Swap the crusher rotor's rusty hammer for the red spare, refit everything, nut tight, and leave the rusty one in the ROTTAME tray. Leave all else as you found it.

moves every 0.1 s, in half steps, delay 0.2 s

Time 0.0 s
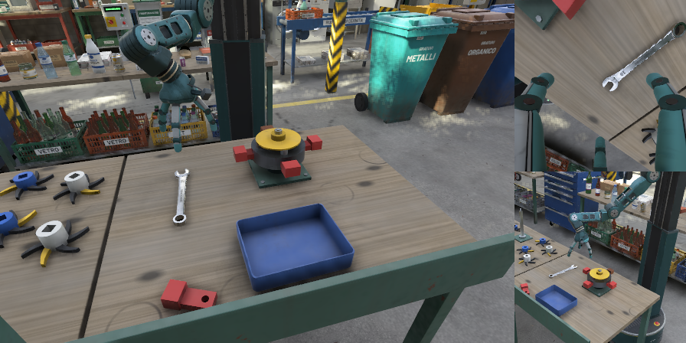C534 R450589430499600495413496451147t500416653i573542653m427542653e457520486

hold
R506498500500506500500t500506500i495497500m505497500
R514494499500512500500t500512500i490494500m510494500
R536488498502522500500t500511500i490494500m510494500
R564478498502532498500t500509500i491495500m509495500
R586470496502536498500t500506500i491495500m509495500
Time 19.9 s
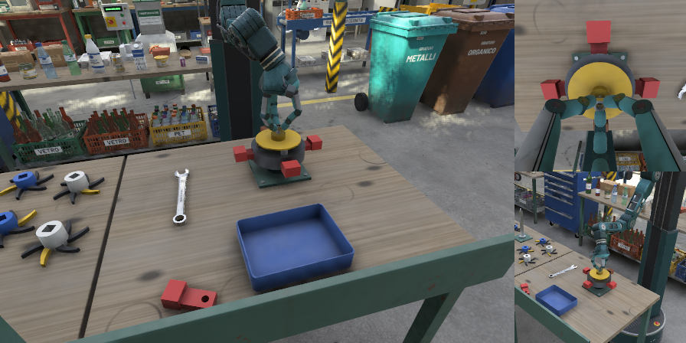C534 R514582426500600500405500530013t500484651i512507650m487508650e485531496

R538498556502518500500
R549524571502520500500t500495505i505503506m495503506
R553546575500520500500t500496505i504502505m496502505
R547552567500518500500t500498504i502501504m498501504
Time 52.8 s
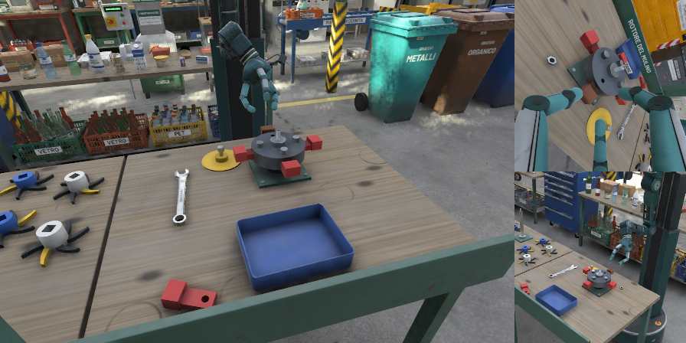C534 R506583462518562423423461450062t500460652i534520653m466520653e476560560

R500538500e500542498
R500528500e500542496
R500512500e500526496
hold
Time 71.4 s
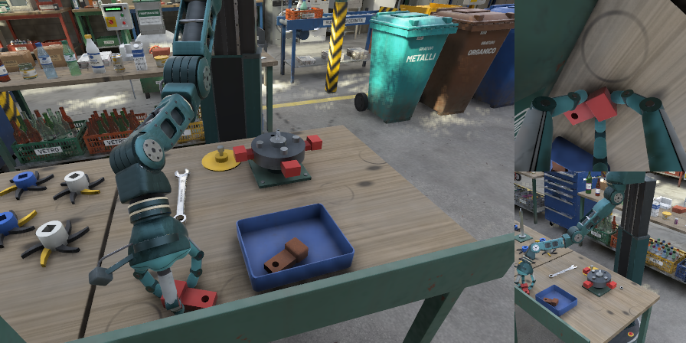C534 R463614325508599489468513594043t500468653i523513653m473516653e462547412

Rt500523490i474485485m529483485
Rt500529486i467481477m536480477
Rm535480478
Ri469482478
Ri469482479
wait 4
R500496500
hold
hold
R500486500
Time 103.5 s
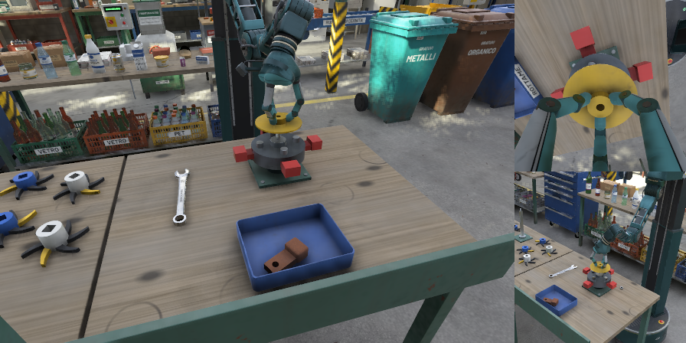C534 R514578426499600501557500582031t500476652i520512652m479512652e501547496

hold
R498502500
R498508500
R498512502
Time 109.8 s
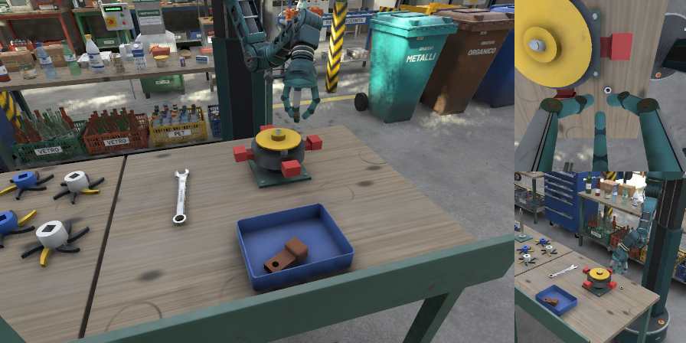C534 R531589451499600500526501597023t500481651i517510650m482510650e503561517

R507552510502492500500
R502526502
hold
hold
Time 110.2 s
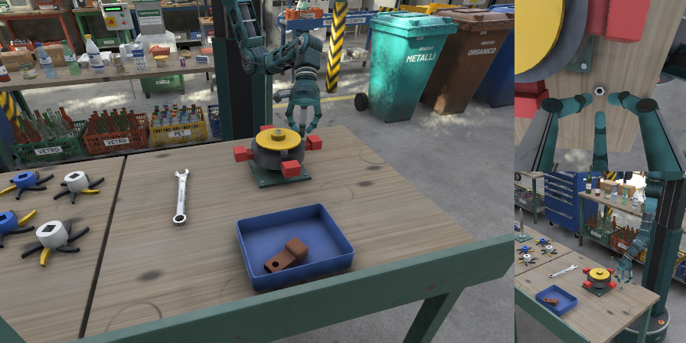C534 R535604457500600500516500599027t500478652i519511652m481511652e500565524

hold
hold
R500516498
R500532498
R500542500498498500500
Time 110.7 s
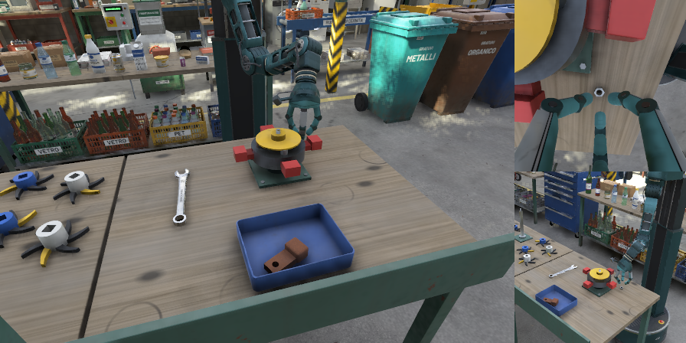C534 R535605457500600500516500599027t500478653i519511653m481511652e500565524

R500542500
R500534500
R500524500
R500512500
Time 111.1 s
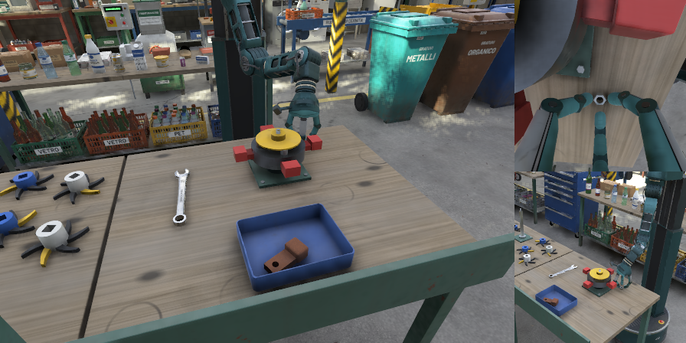C534 R535613456500600500515500599027t500478653i519511653m481511652e499566526

hold
Rt500499500
hold
Rt500503500i498499500m502499500
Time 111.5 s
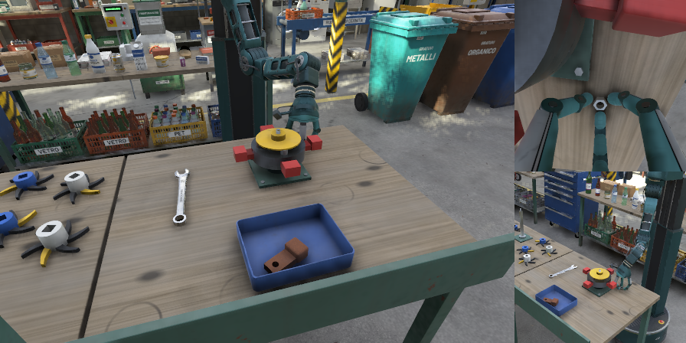C534 R535616456500600499515501599027t500478652i519511652m481511652e499566526

Rt500505500i496498500m504498500
Rt500505500
Rt500505500i496498500m504498500
Rt500505500i496498500m504498500
Rt500505500i496498500m504498500
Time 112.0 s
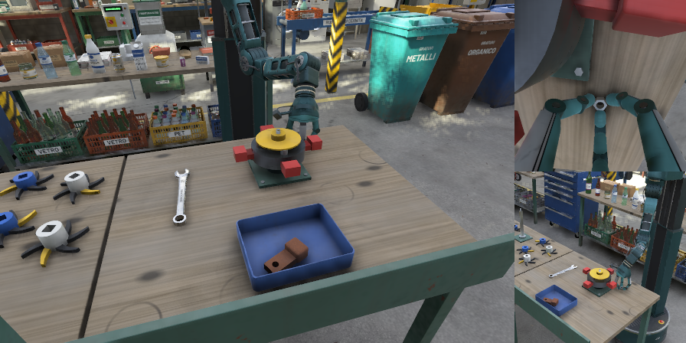C534 R535616456500600499515501599020t500482652i516509652m484509652e498566526

Rt500501500i499500500m501500500
Rt500508496i491495495m509495495
Rt500515492i482490489m518490489
Rt500519489i477486484m524486484
Rm523487485
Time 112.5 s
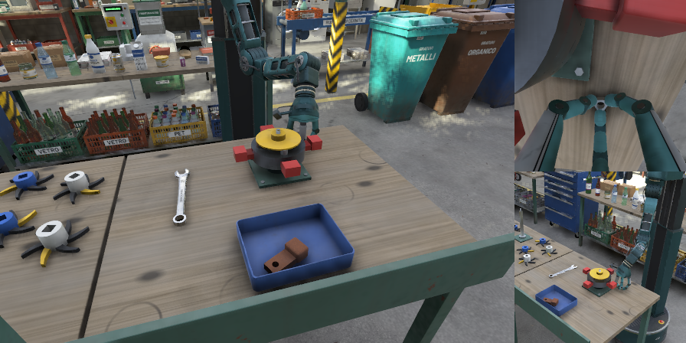C534 R535616456500600499515501599014t500485652i514508652m486508652e498566526

hold
hold
R500494502
R500480500
R498452496
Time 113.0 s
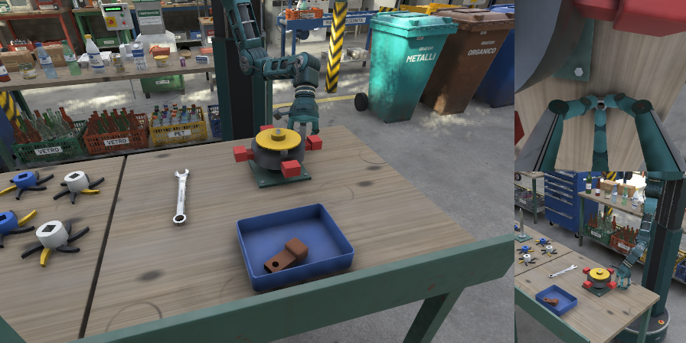C534 R535616456500600499515501599012t500486652i513508651m487508652e498566526

R493426488500496500500
R484414477500494500500
R474414466502492500500
R467420454502490500500
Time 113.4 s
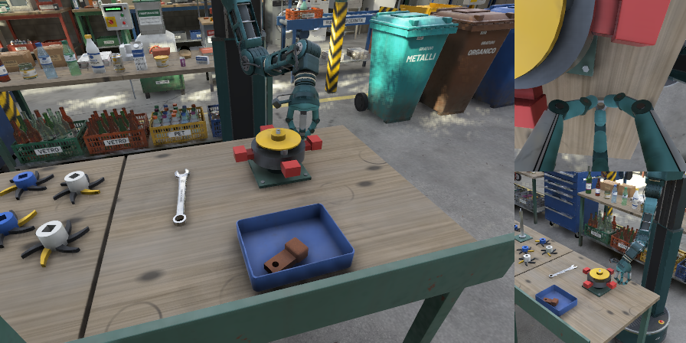C534 R534604455500600499513501599012t500486652i513508651m487508652e499566524

R462424444500490500500
R458432439500490500500
R453440435500488500500
R449448431500486500500
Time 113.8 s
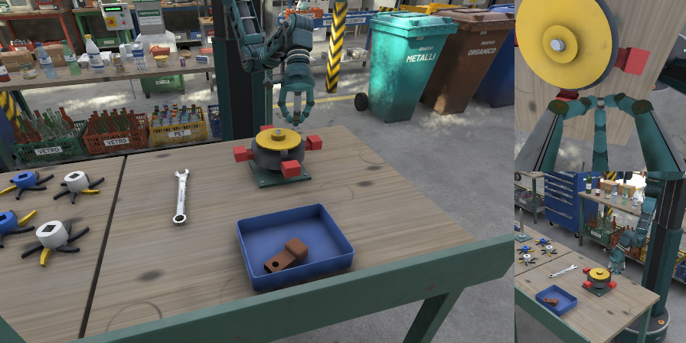C534 R527587444500600500507500600012t500486652i513508651m487508652e500561515

R449458431500486500500
R460478445500488500500
R473494462498490500500
R487500481
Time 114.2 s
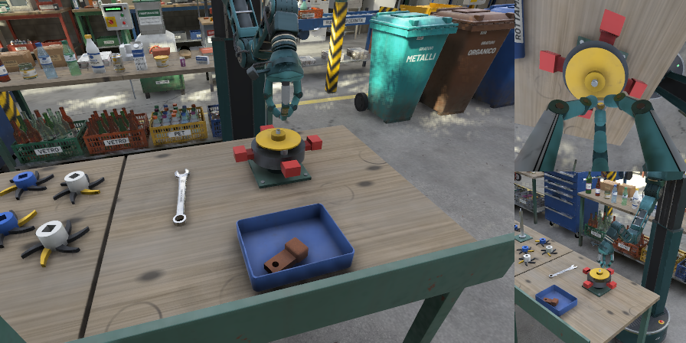C534 R516576430500600500497500600012t500486652i513508651m487508652e497554502

hold
hold
hold
hold
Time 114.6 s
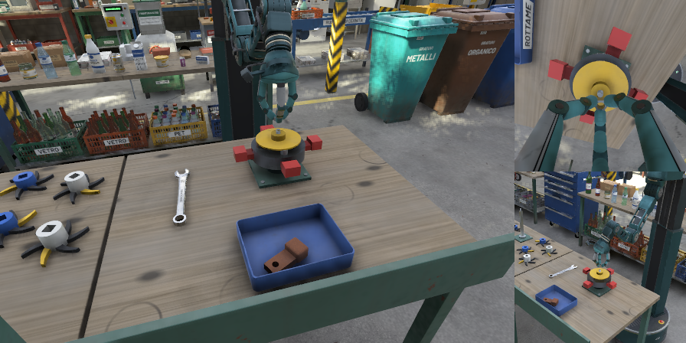C534 R514576426500600499493501600012t500486652i513508651m487508652e495552499

R500508500
R500518500
R502528500
R502530500
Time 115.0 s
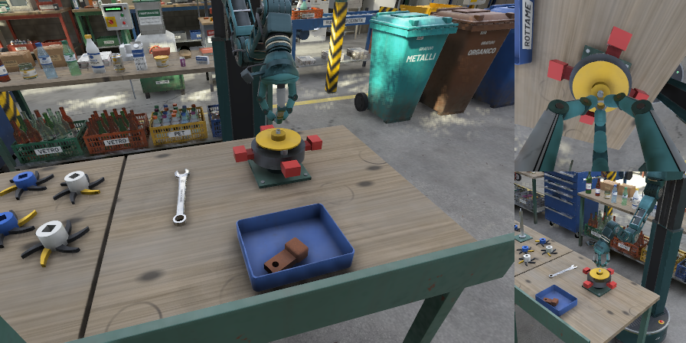C534 R514578426500600499493501600012t500486652i513508651m487508652e495552499

R502526500
R500520500
R500514500
R500508500500506500500
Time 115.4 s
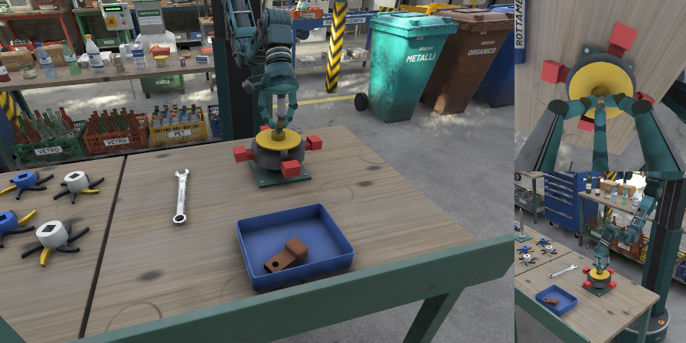C534 R514583426500600499493501600012t500486652i513508651m487508652e495553501

R500506500502534500500
R500506500502566500500
R500506500502582500500
R500506500500584500500
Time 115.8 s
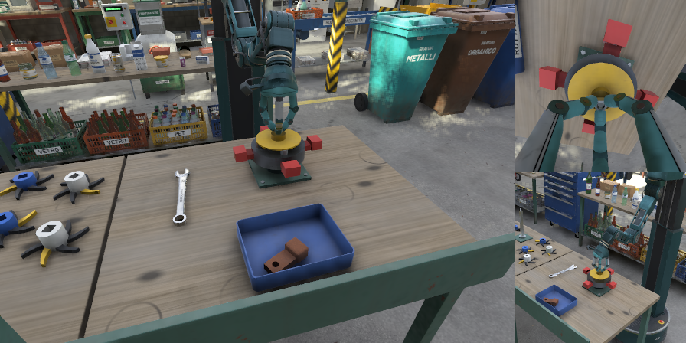C534 R514585426500600500510500599012t500486652i513508651m487508652e495553501

R502506500500584502500
R502504500502586502500
R502504500502586500500i478488486m523488485
R502506500500580500500
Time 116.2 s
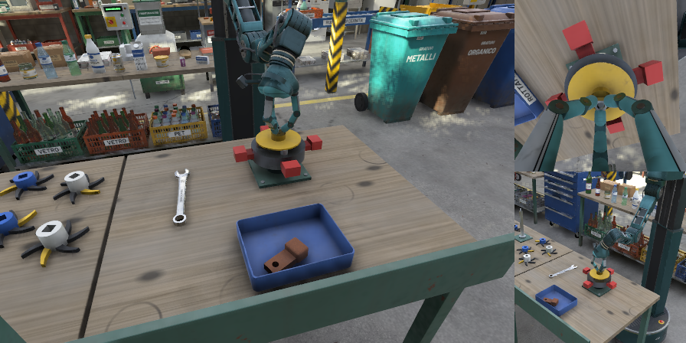C534 R514585426500600500566500575012t500486652i513508651m487507652e501549498

R502504500500550502500
hold
hold
Rt500513493i483491490m517491489
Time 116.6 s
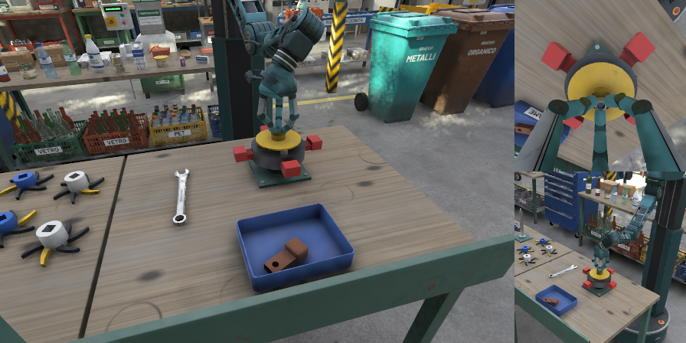C534 R514585426500600499593500538012t500486652i513508651m487507651e504542492

Rt500505498i494497497m506497497
Rt500499500i501500500m499500500
Rt500499500
Rt500498500i501501500m499501500
Rt500498500i501501500m498501500
Rt500494500i505503500m495503500
Rt500488500i510506500m491505500
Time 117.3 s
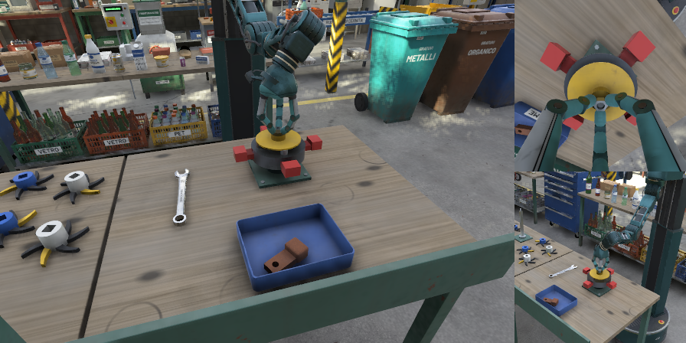C534 R514585426500600500593500538017t500483652i515509652m486508652e505541492

Rt500491500i508505501
Rm495503501
Ri501501500
hold
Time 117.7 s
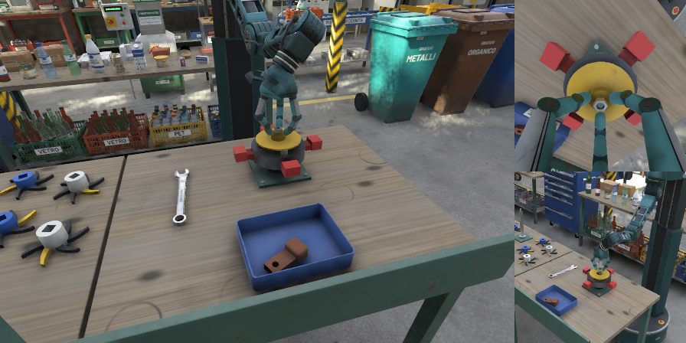C534 R514585426500600500593500538036t500473652i523513652m478513652e505541492

hold
Rm499500500
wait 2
R513498513
R526496524
R522498525
R511500519t500501500
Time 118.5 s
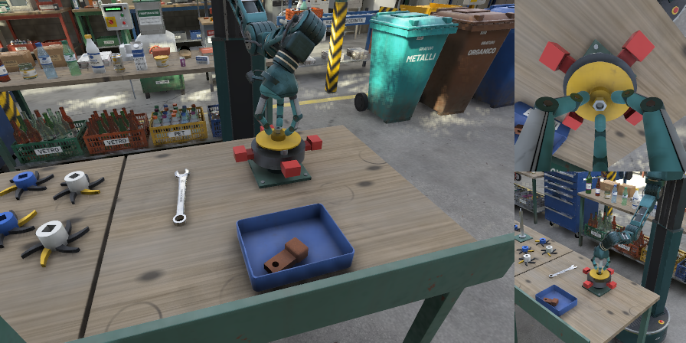C534 R515585427500600500593500538039t500472652i524514652m476514653e505542492

R509500515
R513500513t500505499
R517502509t500506498
R520502503
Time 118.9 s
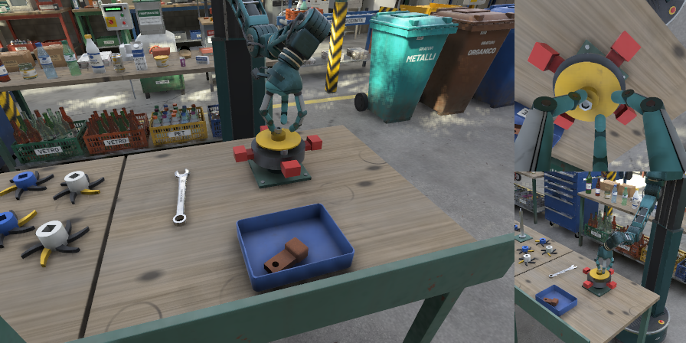C534 R518585431500600500593501538042t500468654i524514652m475514653e506544495

R522500496500500498500t500507498
R519500491
R517500483
R513500481
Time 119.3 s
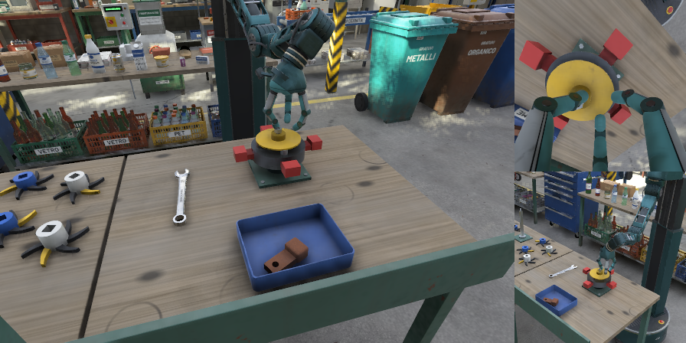C534 R521585433500600500593500537040t500471652i524514652m475514653e508543496

R507500481t500498501
R501500484t500497501
R497500484t500495501
R493502484t500495501
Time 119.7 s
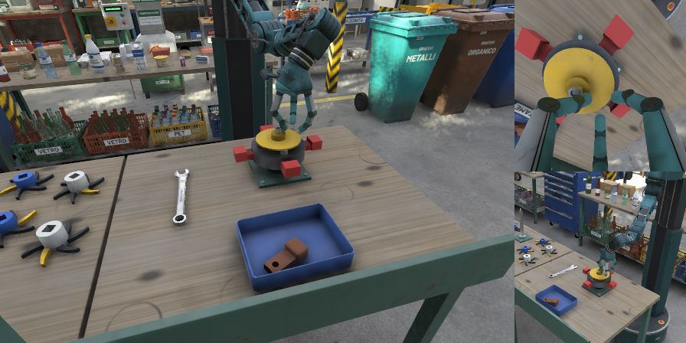C534 R524585430500600500593500537036t500477651i524514652m475514653e510540493

R489500485t500494502
R485500487t500492503
R481502493t500491503
R478502502t500491502
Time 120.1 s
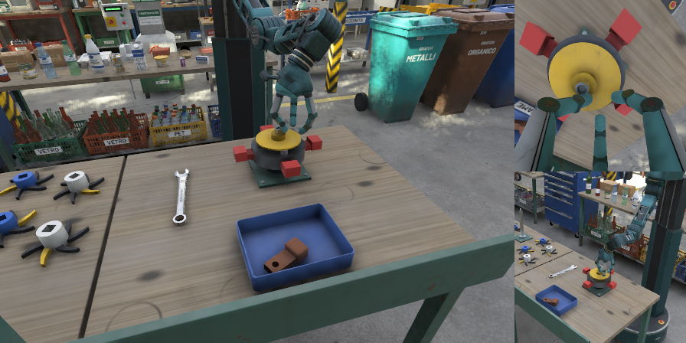C534 R523585427500600500593500538036t500477650i524514652m475514653e510538491

R478502507t500491502
R481502513
R487500515
R493500515t500501500
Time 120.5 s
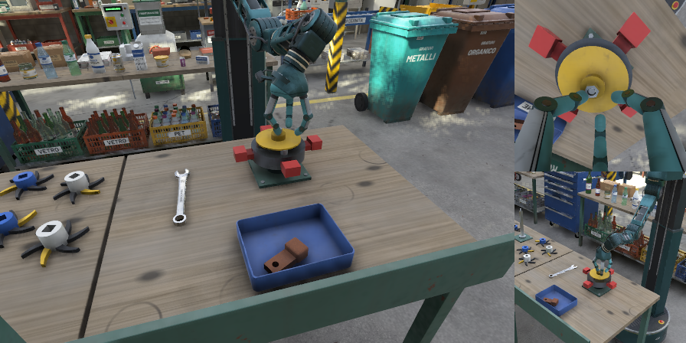C534 R520585425500600500593500538042t500468653i524514652m475514653e508539491

R497500512t500503500
R499500512t500504499
R499502514t500505499
R503502516t500506499
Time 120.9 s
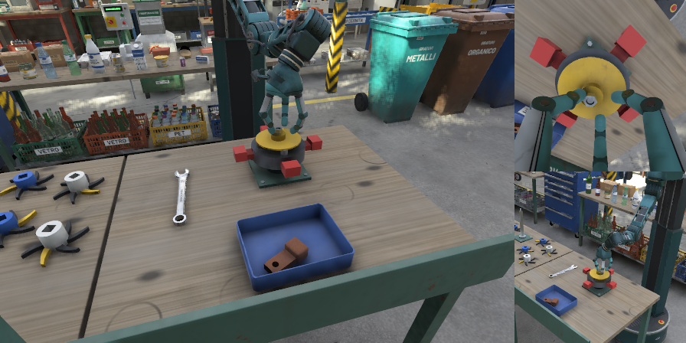C534 R518585428500600500593500537043t500466654i524514652m475514653e506542493

R509500513t500506499
R513500513t500506498
R517500509t500507498
R520500503t500507498
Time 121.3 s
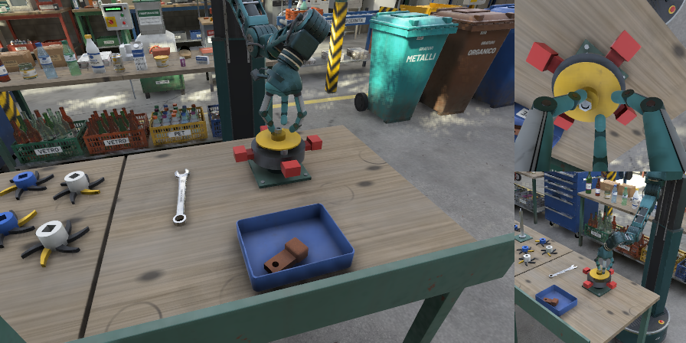C534 R518585431500600500593500537042t500468654i524514652m475514653e506544495

R520498495t500507498
R519498489
R517500485
R511500483t500499500
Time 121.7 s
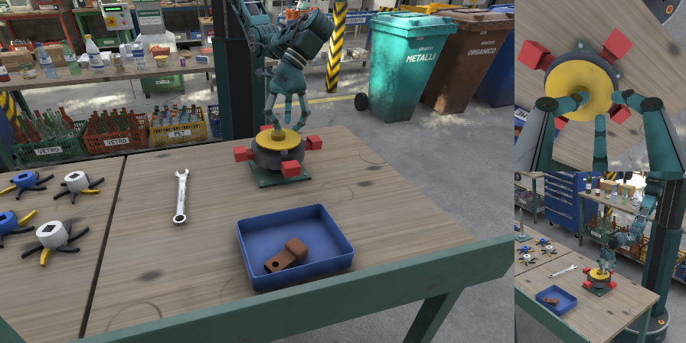C534 R521585433500600500593500537038t500474652i524514652m475514653e508544496

R505500482t500497501
R501500484t500496501
R499500484t500495502
R495500484t500494502
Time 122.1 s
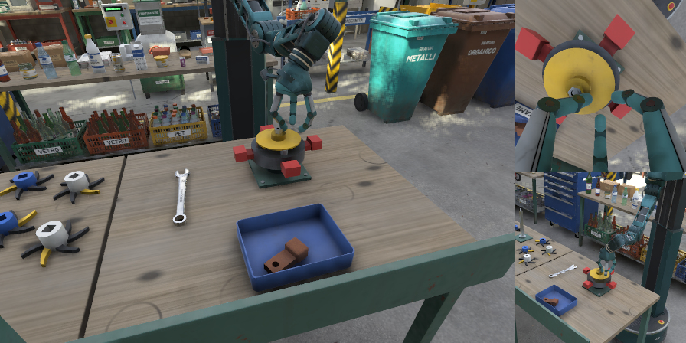C534 R524585430500600500593500538036t500477651i524514652m475514653e510540493

R489502485t500493502
R485502487t500492502
R479502493t500491502
R478500502t500491502
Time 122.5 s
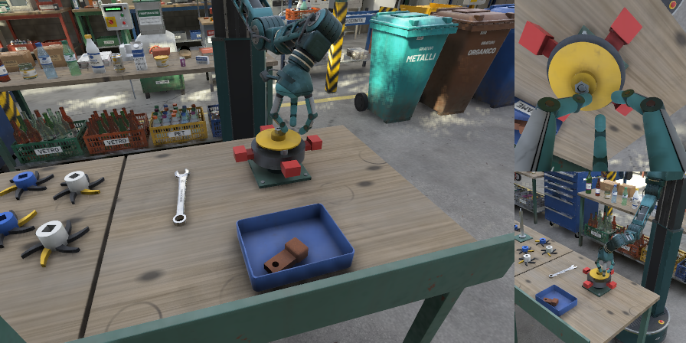C534 R524585427500600500593500538036t500477651i524514652m475514653e510538491

R478502507t500492502
R483502513
R489500515t500499501
R493500513t500502500
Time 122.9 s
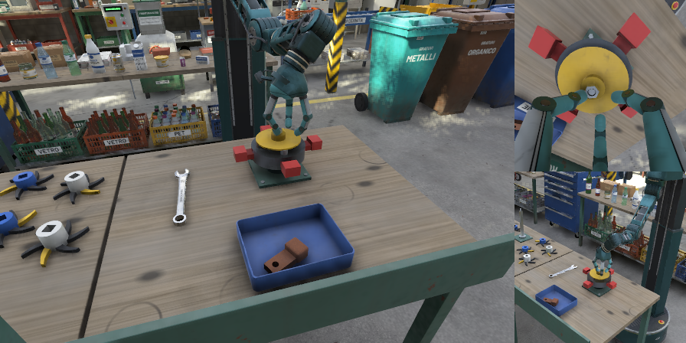C534 R520585425500600500593500538042t500468653i524514652m475514653e508539491

R497500512t500504500
R497500512t500504500
R499500514t500505499
R503500516t500506499
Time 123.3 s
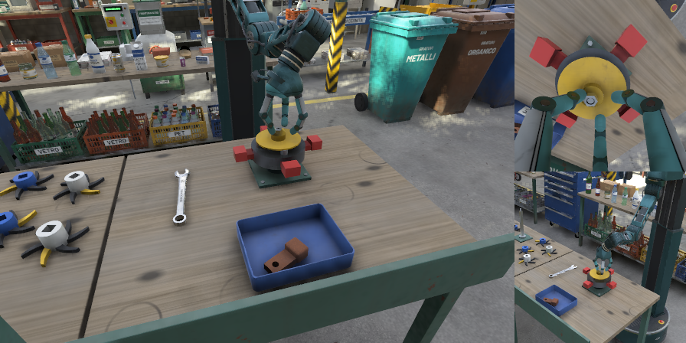C534 R518585428500600500593500537043t500466654i524514652m475514653e506542493

R509500515t500506498
R515500513t500507498
R519500507t500506498
R520500501t500506498
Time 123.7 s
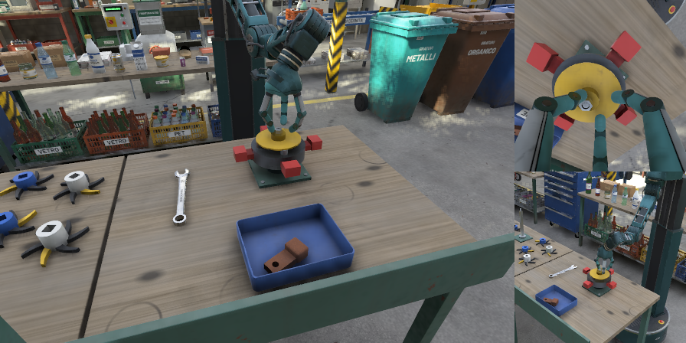C534 R518585431500600500593500537041t500469654i524514652m475514653e506544495

R520500495t500506498
R519498489
R515498485
R511500483t500499500
